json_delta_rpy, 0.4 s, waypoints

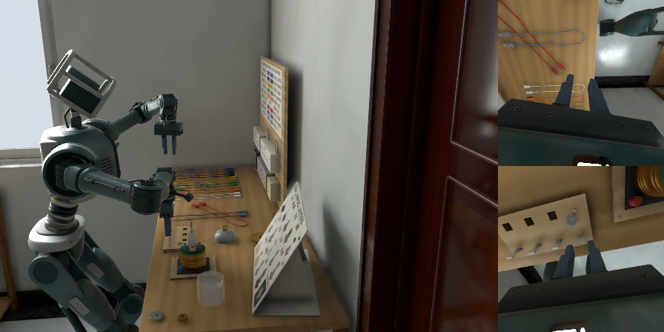R 335 -117 76, 0 0 -100, 0 -100 0, 25. L 340 231 281, 0 0 -100, -97 26 0, 27. Base. Camera 440 -1783 805, 11 95 -29, 99 -12 -1

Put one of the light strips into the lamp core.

{"right": {"position": {"x": -0.1, "y": -0.2, "z": -26.4}}, "left": {"position": {"x": 0.0, "y": 0.1, "z": -0.1}}, "base": {"forward": -0.2, "left": 0.1, "turn_left": 0.0}}
